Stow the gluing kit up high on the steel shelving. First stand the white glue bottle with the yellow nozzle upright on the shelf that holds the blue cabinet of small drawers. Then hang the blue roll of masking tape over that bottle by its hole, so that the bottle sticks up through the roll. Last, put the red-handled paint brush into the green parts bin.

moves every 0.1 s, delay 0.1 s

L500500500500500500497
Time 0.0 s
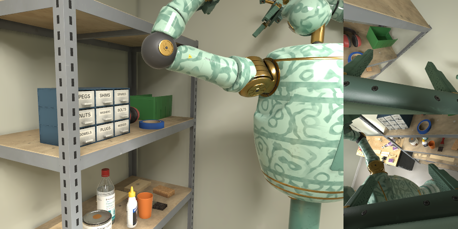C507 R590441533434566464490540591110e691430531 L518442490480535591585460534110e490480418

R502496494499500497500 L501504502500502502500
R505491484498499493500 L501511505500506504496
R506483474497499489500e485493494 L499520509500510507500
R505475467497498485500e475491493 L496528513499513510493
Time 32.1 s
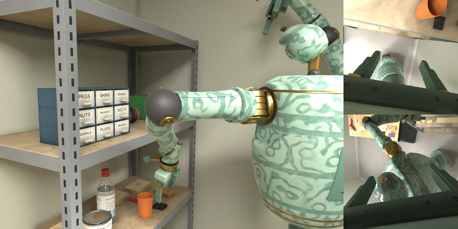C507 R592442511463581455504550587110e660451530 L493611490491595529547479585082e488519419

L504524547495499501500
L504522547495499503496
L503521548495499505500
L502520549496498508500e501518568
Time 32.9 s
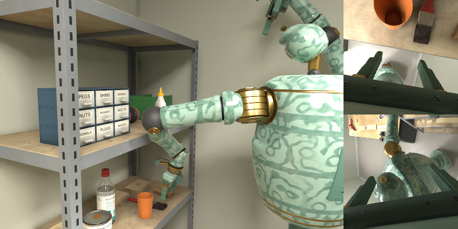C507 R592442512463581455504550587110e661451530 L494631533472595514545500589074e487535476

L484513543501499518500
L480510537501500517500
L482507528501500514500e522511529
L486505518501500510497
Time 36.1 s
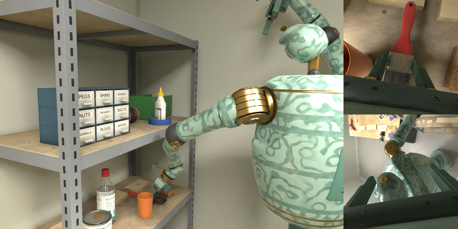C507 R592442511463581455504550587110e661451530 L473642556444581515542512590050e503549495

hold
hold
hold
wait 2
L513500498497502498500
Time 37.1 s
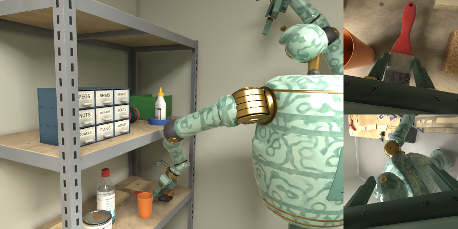C507 R592442512463581455504550587110e661451530 L485641554451586512551517585050e501545495

L538486488492512489500
L532480486493513489500
L527476484495515490500
L523472483497516491500
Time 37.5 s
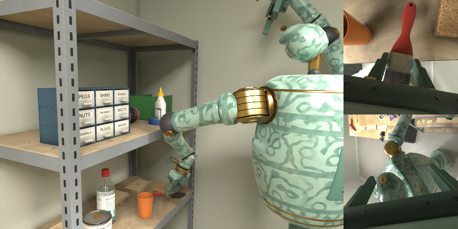C507 R593442512463581455504550587110e661451530 L501634549467594510568516571050e495537491

L520469483498516491500
L519466483498516493500
L518465482499517494500
L516463481501518496500
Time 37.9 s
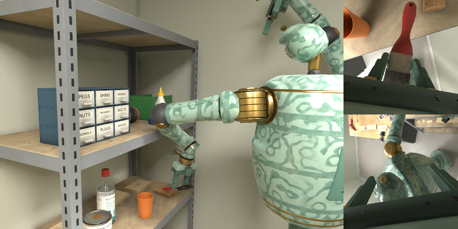C507 R592442511463581455504550587110e661451530 L509621542481597514585509552050e488527481

L514460482502519498500
L511457483502518500500e489475472
L508455485502518500500
L504453488502517501500
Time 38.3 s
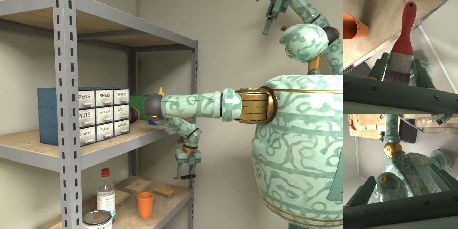C507 R592442511463581455504550587110e661451530 L515603534488597522596506527050e483517468

L500454490502516502500
L499463492502512503500
L499474495502508502500
L499486498501504501500
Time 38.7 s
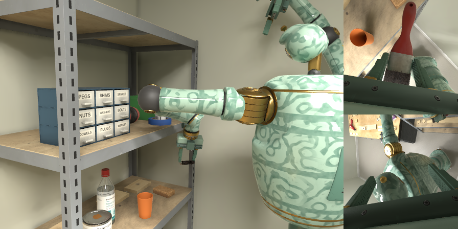C507 R592442511463581455504550587110e661451530 L516586530490596527599508506050e482513457

hold
hold
hold
hold
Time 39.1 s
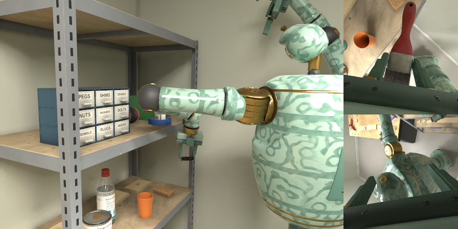C507 R592442512463581455504550587110e661451530 L515584530491596528600509504050e482513457

hold
R501498499 L500497500
R501492500e498493501 L501491500e500501497
R500484500e498485502 L501484500e499500496
R500477499e497479499 L500478500e500495495
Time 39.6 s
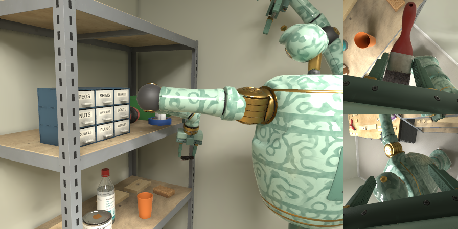C507 R593439512463581455504550587110e660448530 L516581530491596528600509504050e481513456

R500474499e495478496 L500474499e500492495
R501476499e496479497 L500475499e500489496
R501480500e498481500 L501480500e500488498
R500481501e499481500 L501481501e500489499
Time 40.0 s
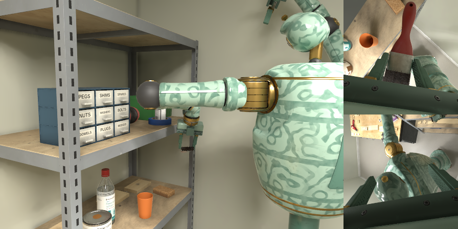C507 R593429511463581455504550587110e659439529 L515571529491596528600509504050e481508454

R500480501e499480500 L500480500e500489498
R501480499e499480501 L500480500e501489498
R501484499e502483505 L501484499e501491499
R500491499e504489508 L501492499e501496499
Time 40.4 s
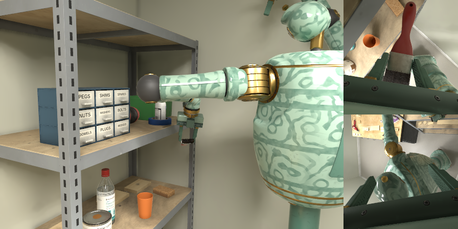C507 R593420511463581455504550587110e659431529 L515563530491596528600509504050e482504454

Le501501499
L500499501
hold
hold
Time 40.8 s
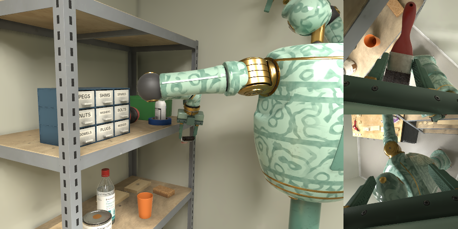C507 R592419512463581455504550587110e659430531 L515562530490596528600509504050e482504454

L502489504500505501500
L503478510499509502500
L502467516499513504500
R501500501 L501460521499516506500
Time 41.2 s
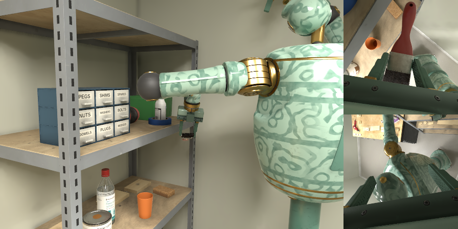C507 R592419511463581455504550587110e659430531 L516556532491596528599511494050e482502458

L499457524499517507500
L497457524500517508500
L494457524501517509500
L492458524502517510500
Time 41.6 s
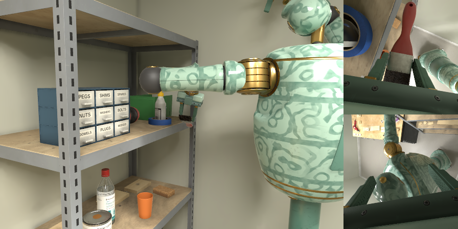C507 R592419512463581455504550587110e659430531 L515537543488595530593521469050e483495467

L490460524503516511500
L488462523504515511500
L487465523505514512500
L487468522506513512500
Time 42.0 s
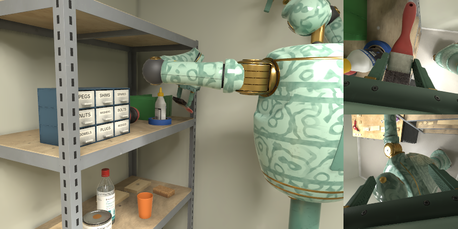C507 R592419511463581455504550587110e659430531 L510520553482591538578537449050e485488473

L486471520507513512500
L486474519509512513500
L486477519510511513500
L486480518510510513500
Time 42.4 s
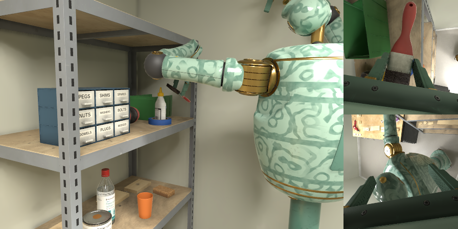C507 R592419511463581455504550587110e659430531 L504509562474582552559556442050e485485473

L485483518511510513500
L484486519511509513500
L481489520512509513500
L478492523512508513500
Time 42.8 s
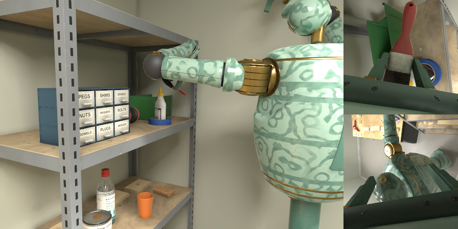C507 R592419511463581455504550587110e659430531 L497502571468566568538574445050e484487471

L472495528511508512500
L467498532510508511500
L464501534506507509500
L464503532502505506500
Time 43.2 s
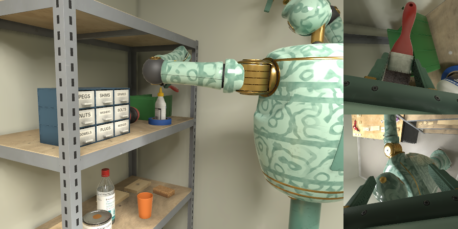C507 R592419511463581455504550587110e659430531 L484500583467550580518587454050e485492473

L471505525500503504500
L481504517499502502500
L491502508
hold
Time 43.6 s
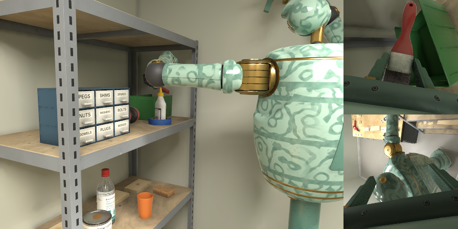C507 R592419512463581455504550587110e659430531 L473502593468548582511587453050e486493479

L501500499
hold
hold
hold
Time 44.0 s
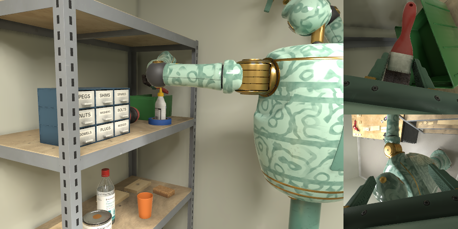C507 R592419511463581455504550587110e659430531 L472502593468548582511587453050e486493479

hold
L501499500
hold
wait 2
L495504504496499500500
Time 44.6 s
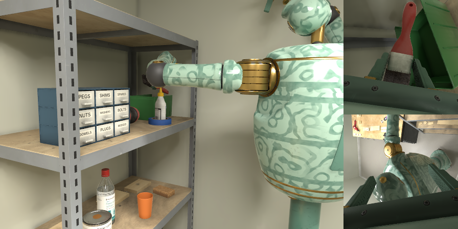C507 R592419511463581455504550587110e659430531 L473502594468548582511587453050e487493479

L490509509491497500500
L488514513487496500500
L487516514485495501500
L488517514483494501500
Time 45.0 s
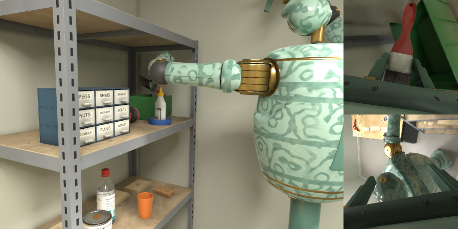C507 R592419511463581455504550587110e659430531 L468507598465560572514579441050e492490490

L491516512483494501500
L493516510484494501500
L495517508485495501500
L497517504490496501500
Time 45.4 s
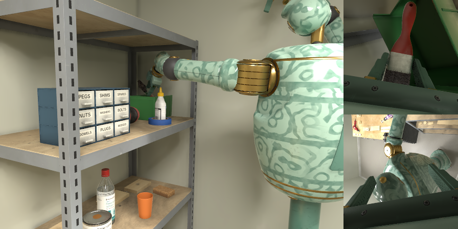C507 R592419511463581455504550587110e659430531 L464515603460575553519563424050e507486508

L499518501496498501500
L499518499
L499515498500500500520
L500509499
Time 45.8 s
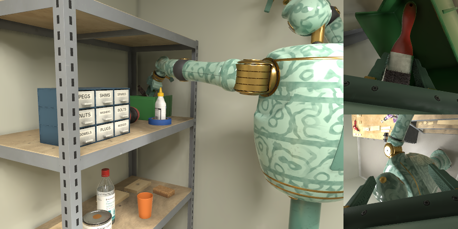C507 R593419512463581455504550587110e659430531 L463522604458578547520558421050e509489510

hold
hold
hold
hold
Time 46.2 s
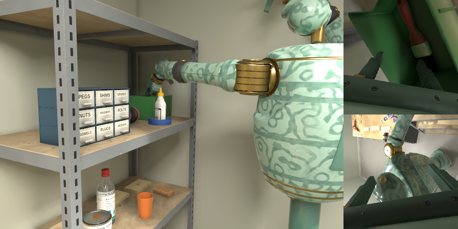C507 R593419512463581455504550587110e659430531 L464524605458578547520558421070e509489511

hold
hold
hold
L500499499
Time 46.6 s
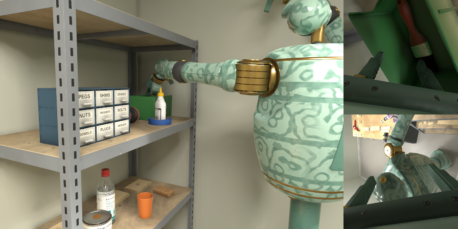C507 R592419511463581455504550587110e659430531 L463524604458578547520558421070e509489511

hold
hold
hold
L500487499
L501476499499500501500
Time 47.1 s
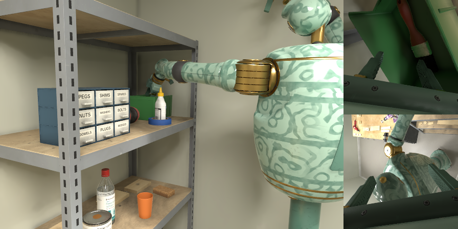C507 R592419511463581455504550587110e659430531 L463523604458578547520558421070e509488510

L505474498496500507500
L509478497494500512500
L512485496492501514500
L513492495492501515500
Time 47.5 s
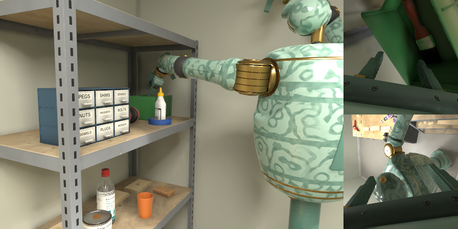C507 R593419511463581455504550587110e659430531 L466513603449575542513555417070e511483511

L515495494491502516500
L518494492491502516500e501485497
L524491487490502515500e503475495
L530489482489502513500e505472495
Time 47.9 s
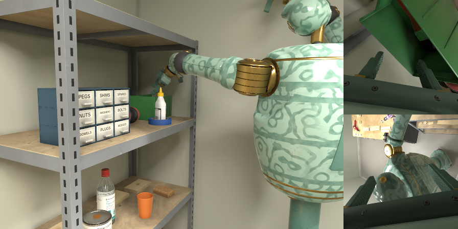C507 R592419512463581455504550587110e659429531 L473511600433566534499544410070e511476509

L536489476489503509500
L541490472489502503500
L541492468490501495500
L540494465493500488500
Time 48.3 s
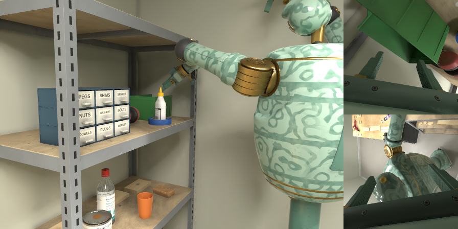C507 R593419511463581455504550587110e659430531 L489507590428564526491529405070e511465505

L537495464497498483500
L534495466501497482500
L531494469506496483500
L528494472510495485500
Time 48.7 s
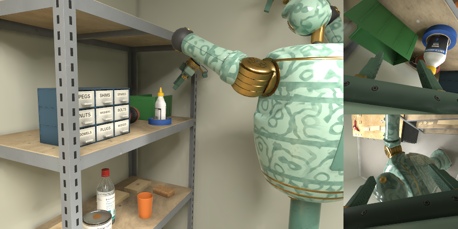C507 R592419511463581455504550587110e659430531 L504505575443579524499528404070e505460495

L524494475513495487500
L521493479515495489500
L519494482515495490500
L516494485514496492500
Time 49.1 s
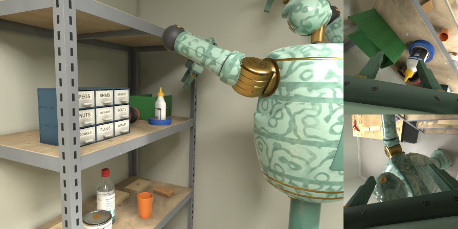C507 R592419511463581455504550587110e659430531 L514503564454581536512546412070e497462485

L512495489512497494500
L508497492508497496500
L504499496504498498500
hold
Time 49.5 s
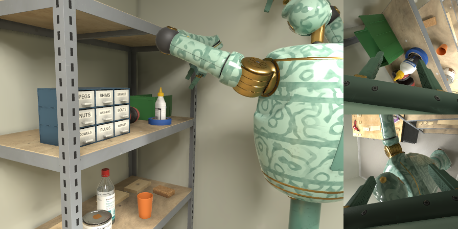C507 R592419511463581455504550587110e659430531 L518501560458578546520558421070e494464480

hold
L501499500
hold
hold
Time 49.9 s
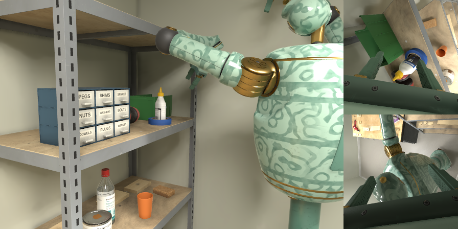C507 R592419512463581455504550587110e659430531 L518501560458578546520558421070e494464481

hold
hold
hold
hold
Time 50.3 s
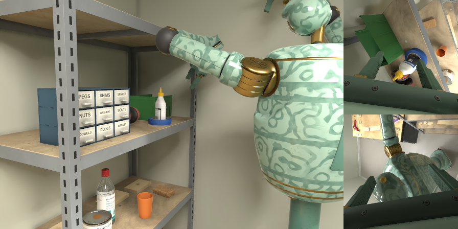C507 R592419511463581455504550587110e659430531 L519501560458578546520558421070e494464481

hold
hold
hold
hold
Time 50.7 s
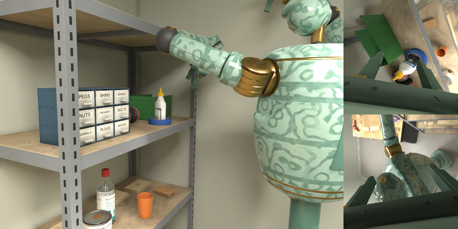C507 R592419511463581455504550587110e659430531 L518501560458578546520558421070e494464481

done
